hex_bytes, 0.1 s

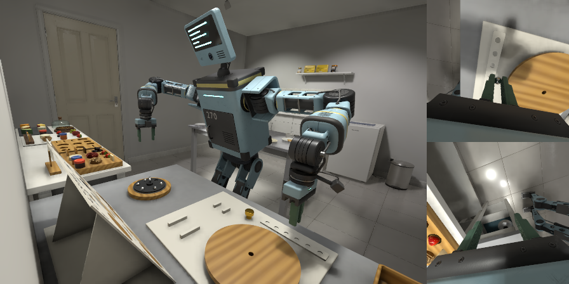R -385 300 1173, 0 100 0, 78 0 63, 70. L 255 350 512, 1 100 0, -73 0 -68, 14. Base. Camera 1237, 1 25 97, 100 -5 0

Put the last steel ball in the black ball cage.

8008008008008008005D16D18497FE800800800E99800800800
